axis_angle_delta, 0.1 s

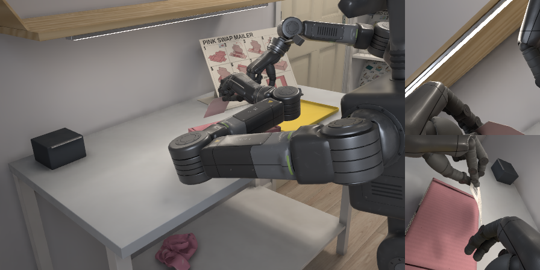R 540 -156 153, -8 5 -100, 52 85 0, 34, tips 15 22 125, 24 72 125, 6 71 125, -10 40 66, -21 39 60. L 557 -5 184, 82 4 -57, -57 2 -82, 0, tips 14 -41 124, 23 -50 126, 6 -52 124, -10 -43 56, -22 -42 51. Base. Camera -207 835 549, 66 -64 -39, -71 -70 -5

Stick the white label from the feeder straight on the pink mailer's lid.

right position: 0.0 0.0 0.0; gripper: 3.5; thumb: 0.0 0.0 0.0; middle: 0.0 0.0 0.0; ring: 0.0 -0.1 0.0; little: 0.0 0.0 0.0
left position: -2.4 -3.4 -0.8; rotation: 0.18 -0.92 -0.36 5.8; thumb: 0.4 -2.6 -1.3; index: -0.3 1.1 -0.5; middle: -0.1 1.2 -0.7; ring: 0.0 0.0 0.0; little: 0.0 0.0 0.0
base: 0.0 0.0 0.0
